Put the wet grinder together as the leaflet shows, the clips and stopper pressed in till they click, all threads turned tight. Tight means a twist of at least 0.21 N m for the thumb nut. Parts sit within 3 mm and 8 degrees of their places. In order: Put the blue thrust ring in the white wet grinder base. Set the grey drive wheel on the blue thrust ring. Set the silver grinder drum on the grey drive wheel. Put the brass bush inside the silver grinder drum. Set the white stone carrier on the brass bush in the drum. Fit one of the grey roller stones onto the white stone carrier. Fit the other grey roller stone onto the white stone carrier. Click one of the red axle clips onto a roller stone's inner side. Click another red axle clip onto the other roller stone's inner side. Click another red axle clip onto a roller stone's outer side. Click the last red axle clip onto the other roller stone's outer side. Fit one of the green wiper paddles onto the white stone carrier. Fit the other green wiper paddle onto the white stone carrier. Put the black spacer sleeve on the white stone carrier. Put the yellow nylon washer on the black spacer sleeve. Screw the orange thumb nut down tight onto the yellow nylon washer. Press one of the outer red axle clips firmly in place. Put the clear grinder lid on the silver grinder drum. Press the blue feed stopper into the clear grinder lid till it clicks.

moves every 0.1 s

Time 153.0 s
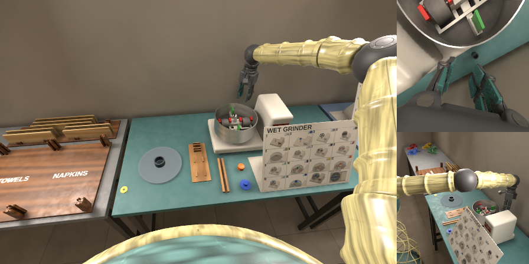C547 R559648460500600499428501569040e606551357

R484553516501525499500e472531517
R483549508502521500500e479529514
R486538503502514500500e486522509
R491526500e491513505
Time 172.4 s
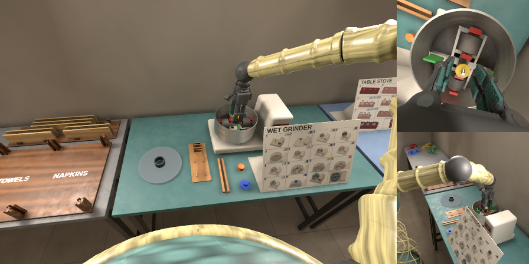C547 R544647422500600500486500599046e616531345

R500481499
R499483499
R499489500
hold
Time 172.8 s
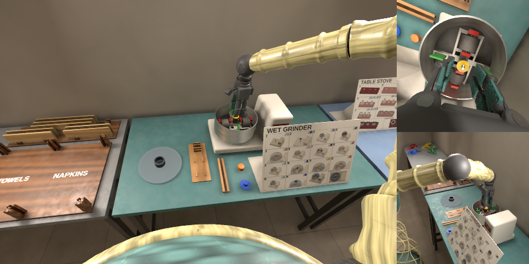C547 R545640422500600500486500599046e617528343

hold
hold
hold
R498500499e491489500
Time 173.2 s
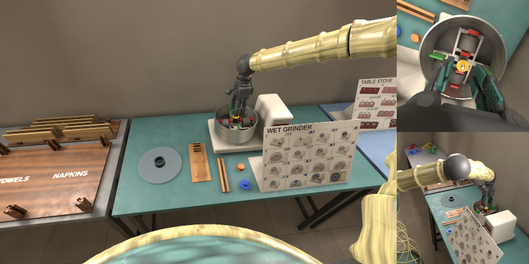C547 R545640422500600500486500599046e617528343

Re480477501
Re474470500
Re471470500
Re470472500
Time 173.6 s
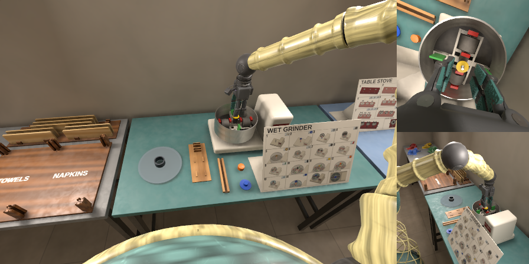C547 R545640422500600500486500599046e607517343

R499499500e469474500
Re468476501
Re467478500
Re467480500
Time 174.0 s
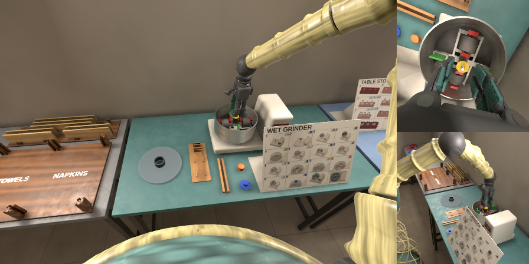C547 R544641422500600500486500599046e593507343

R499500499e467482500
Re466483500
Re466486500
Re474490500
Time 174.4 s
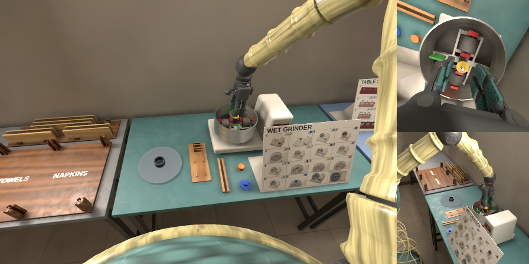C547 R544640422500600500486500599046e579500343

hold
hold
hold
hold
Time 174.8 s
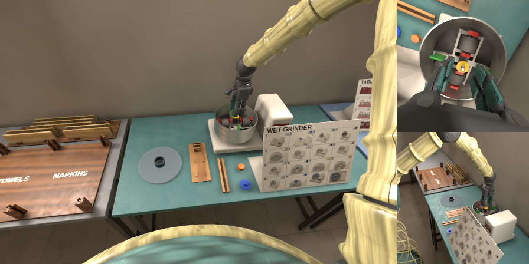C547 R544640422500600500486500599046e576499343

hold
R496494498
R491488494
R480483487
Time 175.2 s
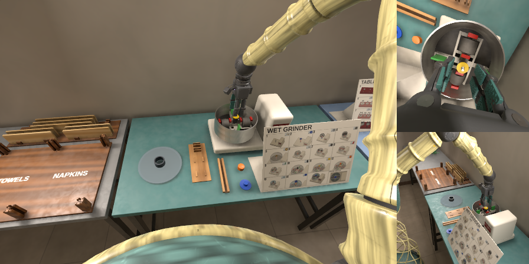C547 R544639422500600500486500599046e576497342

R468482480
R457490473
R452502468499499500500
R453513466
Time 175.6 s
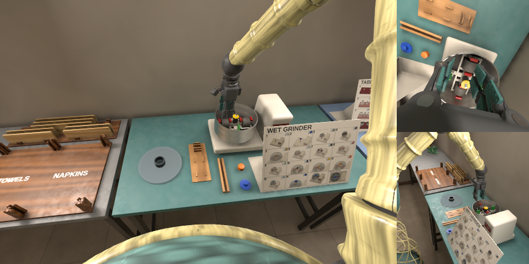C547 R527635411500600500486500599046e565490339

R457520466
R468527462
R482532458
R505534459
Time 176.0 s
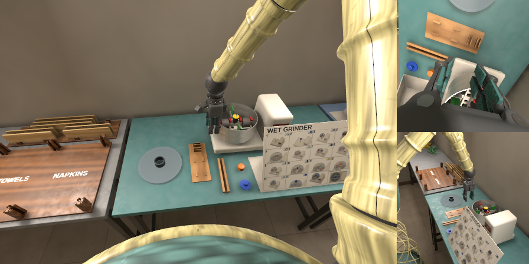C547 R514644397501600500486500599046e551489339

R525534462
R539531467
R545528472
R547527475
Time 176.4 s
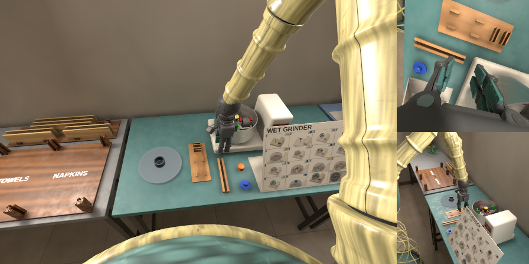C547 R525658381500600500486500599046e553492341

R546527476
R542527480
R536526484
R525520490
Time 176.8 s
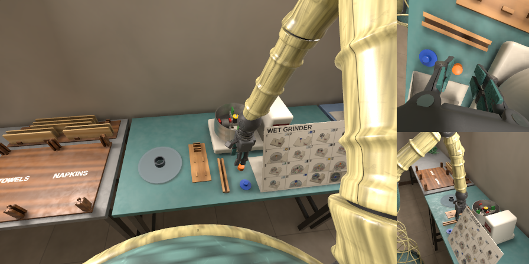C547 R544670372500600500486500599046e559497345

R515514495
R506506498
hold
hold
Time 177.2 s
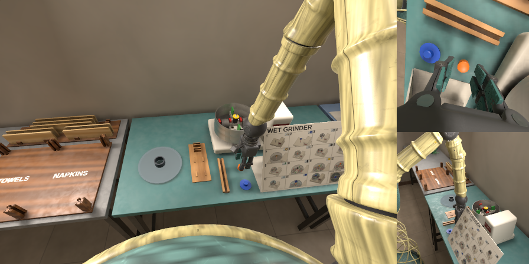C547 R549675370500600500486500599046e560500347

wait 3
R500500500
hold
hold
R500501500500498500500
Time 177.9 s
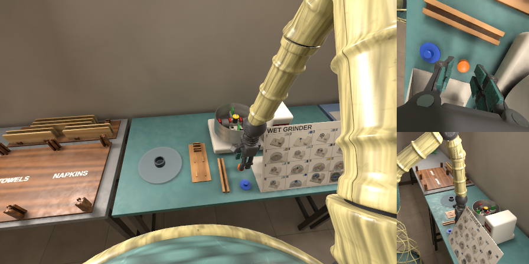C547 R549675370500600500486500599046e560500347

R500502500500495500500
R500504500500490500500
R500505501500487500500
R500506501500484500500
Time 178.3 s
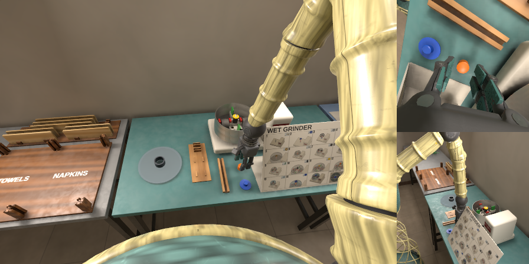C547 R550677370500600500470500595046e561502348

R500507500500483500500
R500506500500484500500
R500506500501487500500
R500510500501492500500
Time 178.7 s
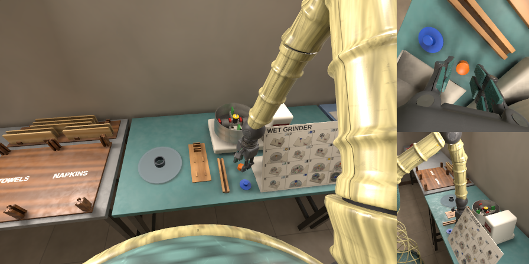C547 R550680371500600500450500587046e561504350

R499515499
R499516500
R500513500
R500507500
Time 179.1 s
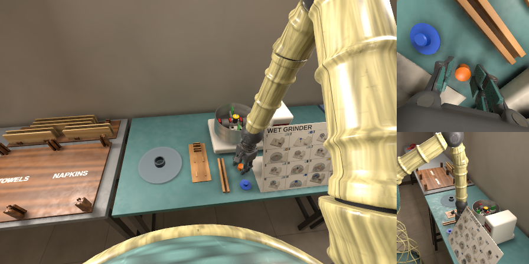C547 R550685370500600500449500586046e558510354

hold
hold
R500500499500500500478
hold
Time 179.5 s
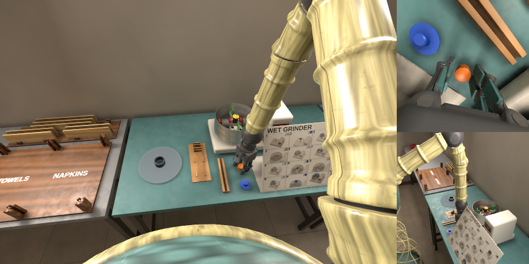C547 R550686371500600500449500586042e557510354

R500500500
hold
R499498500
R499493500
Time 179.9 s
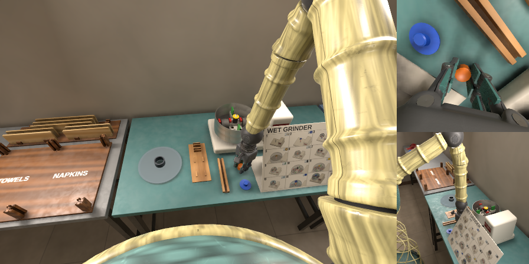C547 R550686370500600500449500586029e558510354

R499485500
R498471501500498500500
R497458502500496500500
R496448504500495500500
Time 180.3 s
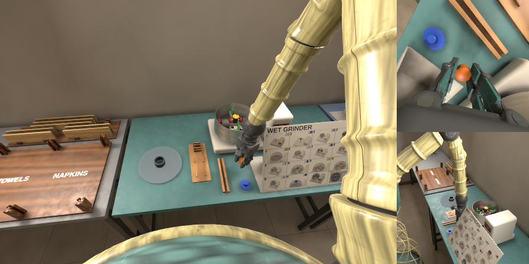C547 R549674371500600500447500585029e564500347

R495443507499494501500e540464464
R495442513499493500500e542469464
R494445519500493500500
R494452530500494500500
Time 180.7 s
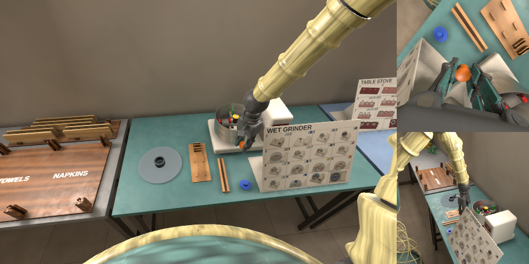C547 R546648377500600500438500579029e580487332

R494461541500494500500
R494473550500494500500
R495482557500494500500
R496489559500494500500
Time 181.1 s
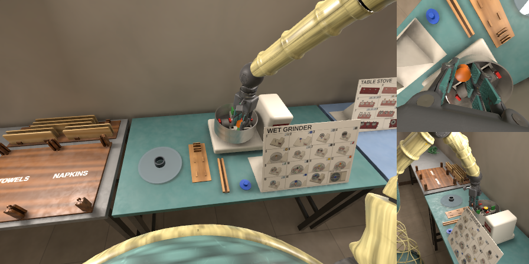C547 R544637399500600499431501572029e589490331

R497493558500494500500
R499502552501495500500
R501510544501496500500
R502514530501497500500
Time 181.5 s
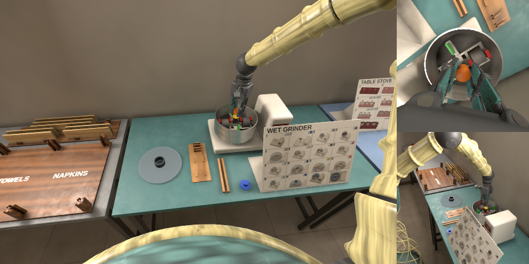C547 R544638420500600499426501567029e590501341

R502513516
R501507505
R500501500
hold
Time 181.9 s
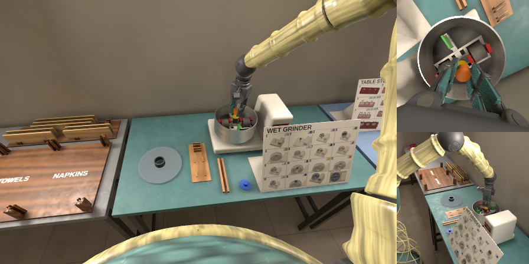C547 R544641423500600500425500567029e589505344

hold
hold
hold
hold
hold
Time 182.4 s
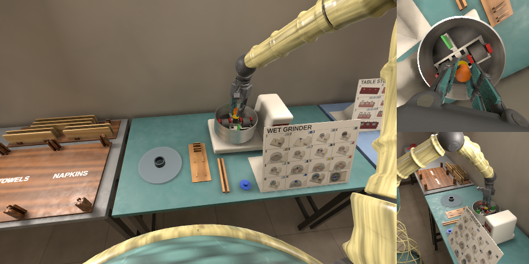C547 R544641422500600500426500567029e589505344

hold
hold
R501502500
R501504499
R501505499
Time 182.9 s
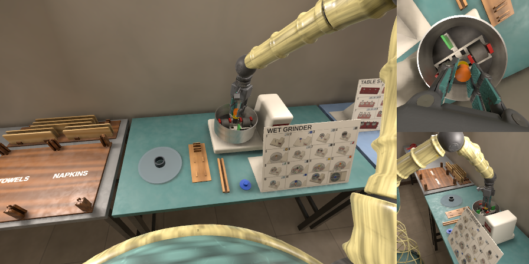C547 R545642422500600500426500567029e589505344

R501505500
R501505500
R500505500
R500504499
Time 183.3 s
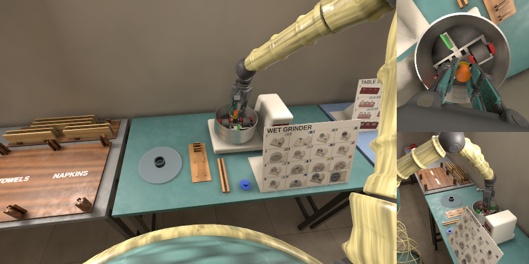C547 R545644422500600500426500567029e589507345

R500504499
R500504500
R500502499500500500500
R500500500
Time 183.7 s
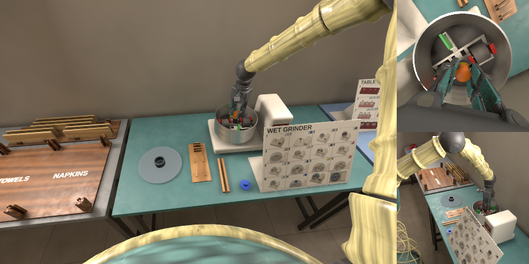C547 R545645422500600500425500567029e589507345

hold
hold
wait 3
R500500499500523500500
R500501499500547500500
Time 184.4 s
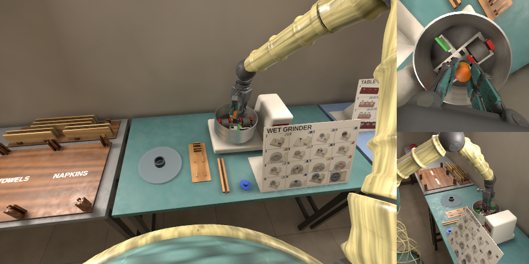C547 R545645422499600500443500582029e587506345

R500502499499556500500
R500502499499556499500
R500502499499556499500
R500502499499556499500
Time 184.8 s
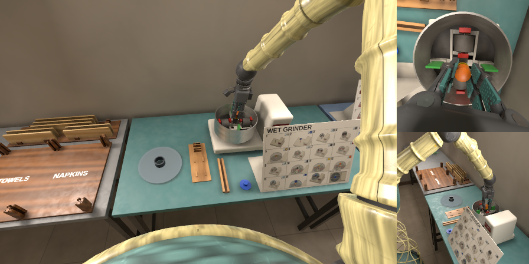C547 R545645423499600501512499599029e572500345

R500502498499556499500
R500502498498557499500
R500503498498557500500
R500503498498556500500
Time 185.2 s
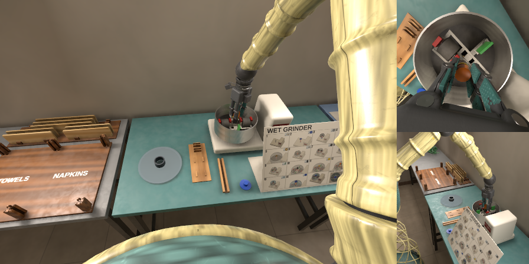C547 R545645423500600501587500549029e555497345

R500503497498556500500
R500503497499557500500
R500503497499557499500
R499503497498556499500
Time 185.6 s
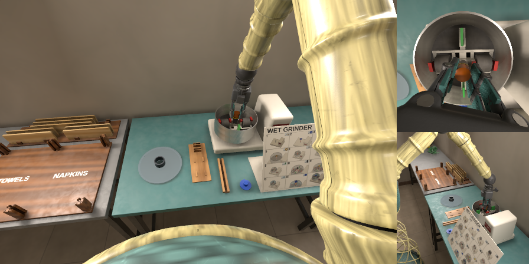C547 R545645423500600501598500479029e538497344

R499504497498556500500
R499504497498557500500
R500504497498557499500
R499504497498557499500
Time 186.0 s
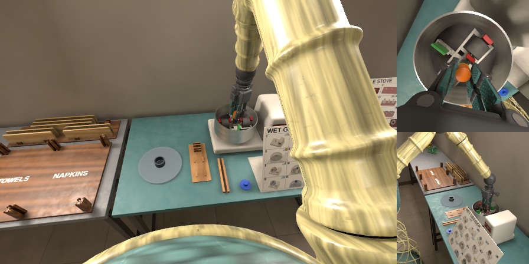C547 R545645423500600501541501409029e522500344

R499504497498556499500
R500504497498556499500e458521499
R500504497498557499500e459523499
R500504497498556499500e466521499
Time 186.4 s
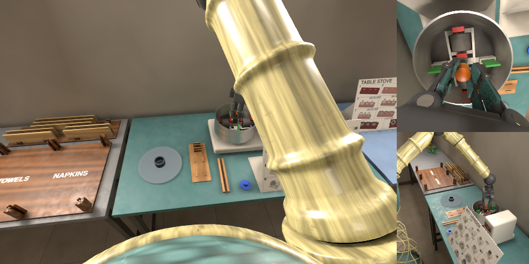C547 R545644423500600501460501408029e506507343

R499504497498552499500e482513500
R500504497499549500500e497504501
R500504497499536500500e500503502
R500504497499516500500
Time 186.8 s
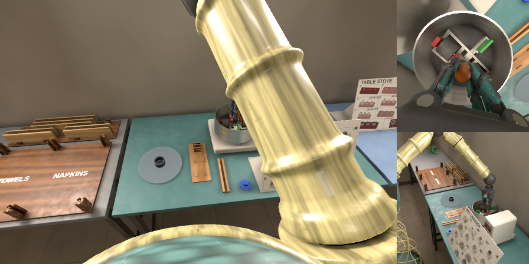C547 R545644423500600501416501445029e502510343

R499504497499504500500
hold
R500500500500500500500
hold
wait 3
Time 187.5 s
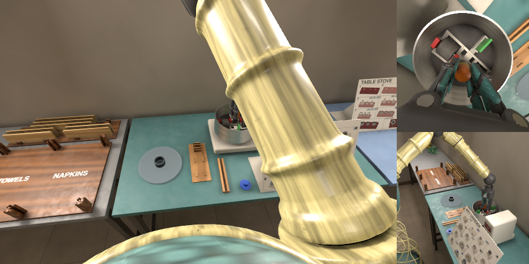C547 R545644423500600501415501448029e502510343

R500502498499475500510
R500503497499450500509
R500504497499440501500
R500500499500439501500
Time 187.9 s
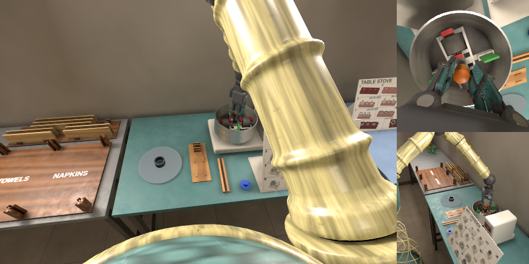C547 R545646422500600500447500415038e512505344

R499498501501440501500
R499499500501440501500
R500499500500440500500
R501499500500440500500
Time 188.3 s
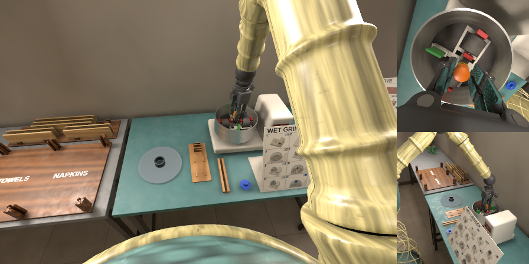C547 R545646422500600500534500406038e529499345

R500499501500440501500
R499499501501440501500
R500499500501440500500
R500499500500440500500
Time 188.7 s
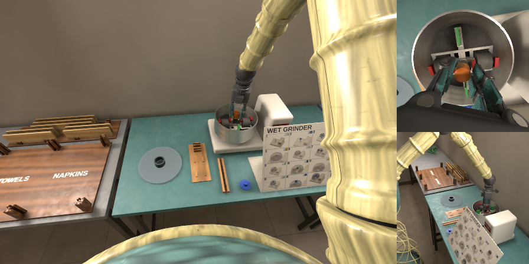C547 R545645422500600500598500479038e547497345

R499499500500440500500
R500499500500441501500
R500499500500441501500
R500500500501440500500
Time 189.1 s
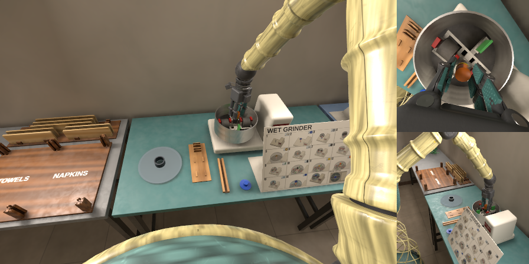C547 R545645422500600500577500563038e566499345

R500500500501440500500
R499499500500440500500
R500499500500440501500
R500499499501440501500
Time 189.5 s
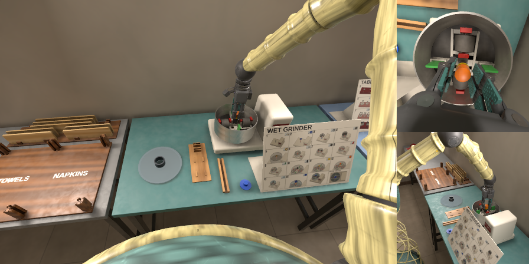C547 R545645423500600500509500600038e583504346

R501500499501440501500
R500499500501440500500
R500499500501442500500
R499500499500446500500
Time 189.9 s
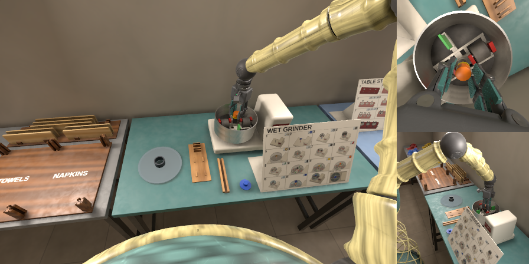C547 R545645422500600500421500562038e598512345

R500500499500464500500
hold
R499499500500498500500
hold
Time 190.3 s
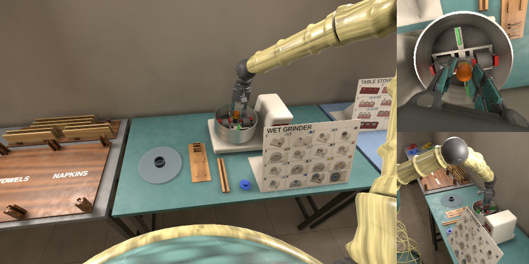C547 R545645422500600500406500533038e602515345

R499500499500503500487
R499501499500522500500e493495500
R499500500500544500500
R500500499499556500500
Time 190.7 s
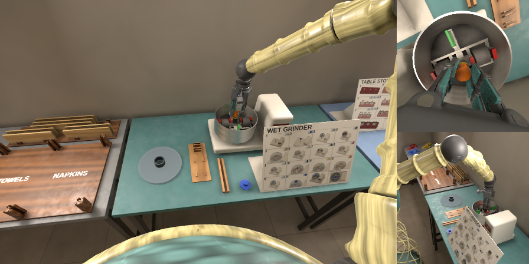C547 R545645422499600500421499562029e598513345

R500500499499559500500
R500500499499560500500
R500501499499560499500
R500501499498561499500
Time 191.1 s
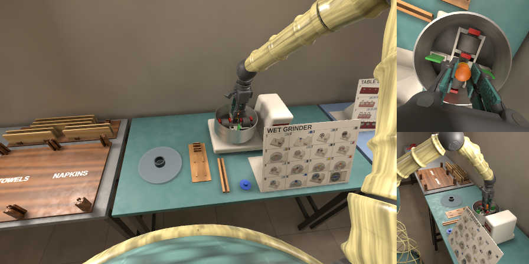C547 R545645423499600501498499600029e584504345

R499501499498561499500
R499501499498560499500
R500501499499560499500
R500501499499560500500
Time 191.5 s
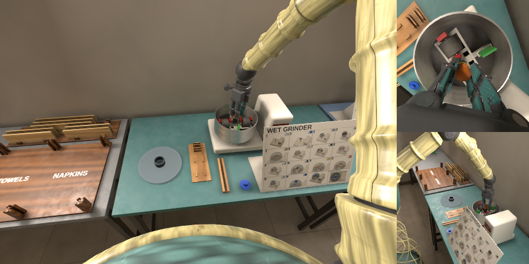C547 R545645423500600501577500564029e566498345

R500501499499561500500
R500501499498560499500
R499502499498560499500
R499502498499560499500
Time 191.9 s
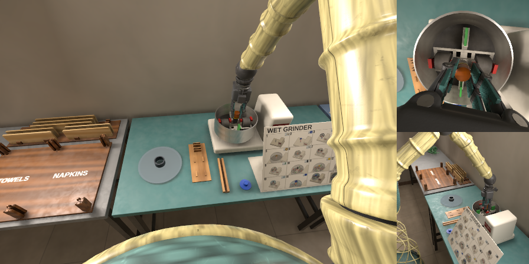C547 R545645423500600500598500479029e547496345

R500502498499560499500
R500502498499560499500
R500502498499561499500
R500503498498560499500
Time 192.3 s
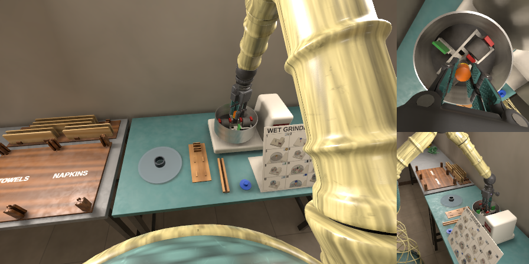C547 R545644423500600501545501410029e529498344

R500503498498560499500
R500503498498561499500
R500503498498561499500
R500503497498560499500
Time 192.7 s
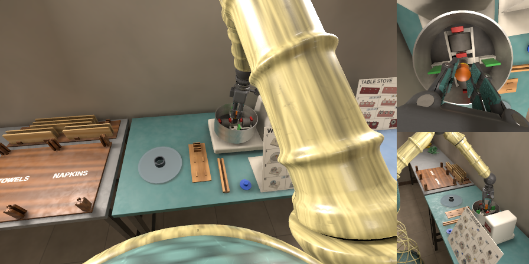C547 R545644423500600501457500410029e512504343

R500503497499558499500
R500503497499540499500
R500503497499516500500
R500503497499503500500
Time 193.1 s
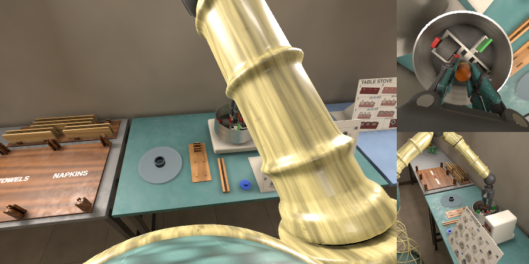C547 R545644423500600501414500448029e502510342

hold
R500500500500500500500
hold
hold
hold
